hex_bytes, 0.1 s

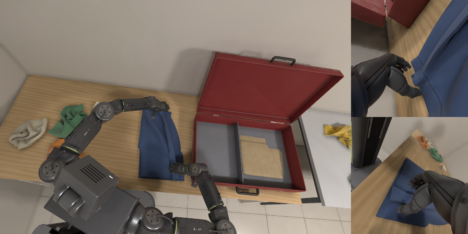R 141 1126 191, 0 100 1, -98 0 21, 59, tips 13 3 104, 17 75 106, 3 75 105, -10 76 102, -23 77 91. L 33 1125 609, -19 95 25, -97 -14 -22, 60, tips 12 -3 105, 18 -75 106, 3 -76 105, -10 -76 102, -23 -77 91. Base. Camera 1965, 11 89 45, 99 -12 0

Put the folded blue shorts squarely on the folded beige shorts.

7EB8057A07F880B88F44E80080080080080080080080080080080080080080080081085A7908148407B9439800800800800800800800800800800800800800800800800800800
